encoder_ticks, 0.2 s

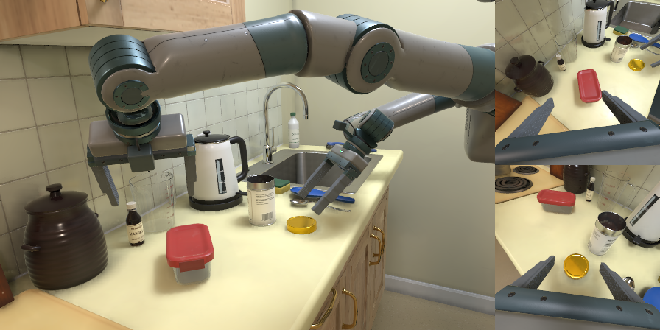R joints 67 -14 -87 104 -153 90 72, 480 324 990, 55 44 -72, 62 -78 0, 112. L joints -62 125 -5 23 20 91 -101, 612 747 1140, 42 -47 -78, -74 -67 1, 119. Torso joints 753. Camera 164 1175 1339, 49 -83 -26, -87 -49 -6
2814,1889,1056,3230,309,3071,2862,112,1347,3465,1991,2314,2276,3081,894,119,753

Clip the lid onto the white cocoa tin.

2806,1889,1047,3214,300,3053,2860,112,1346,3465,1991,2313,2276,3082,894,119,753
